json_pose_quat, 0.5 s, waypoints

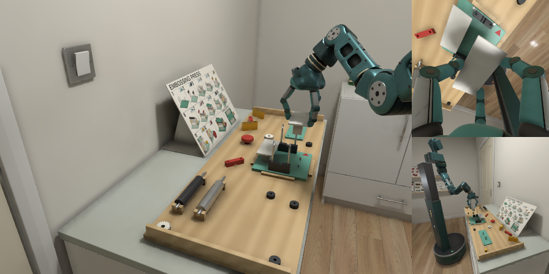R 94 -516 200, 1 1 -100, -84 54 0, 76, tips 0 -42 154, 42 24 153, -42 24 153. Base. Camera 559 267 528, -18 -89 -42, -98 20 -1
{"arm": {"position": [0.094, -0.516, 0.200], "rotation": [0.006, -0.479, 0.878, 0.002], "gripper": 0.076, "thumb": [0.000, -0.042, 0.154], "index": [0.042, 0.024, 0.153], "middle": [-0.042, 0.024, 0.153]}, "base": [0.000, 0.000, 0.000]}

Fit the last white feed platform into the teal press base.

{"arm": {"position": [0.096, -0.515, 0.201], "rotation": [0.005, -0.480, 0.878, 0.002], "gripper": 0.061, "thumb": [0.000, -0.012, 0.144], "index": [0.026, 0.015, 0.150], "middle": [-0.027, 0.016, 0.150]}, "base": [0.000, 0.000, -0.037]}
